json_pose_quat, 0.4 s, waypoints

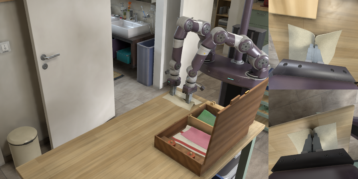R 346 -244 13, 1 0 -100, -100 7 -1, 8. L 356 -101 13, 0 -1 -100, 100 -7 1, 3. Base. Camera 1712 780 953, -61 -64 -47, -72 69 0
{"right": {"position": [0.346, -0.244, 0.013], "rotation": [0.004, -0.681, 0.732, -0.001], "gripper": 0.008}, "left": {"position": [0.356, -0.101, 0.013], "rotation": [0.004, 0.733, 0.680, 0.000], "gripper": 0.003}, "base": [0.000, 0.000, 0.000]}

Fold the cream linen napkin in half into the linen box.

{"right": {"position": [0.346, -0.244, 0.011], "rotation": [0.003, -0.681, 0.732, -0.003], "gripper": 0.003}, "left": {"position": [0.356, -0.100, 0.010], "rotation": [0.002, 0.733, 0.681, 0.000], "gripper": 0.005}}
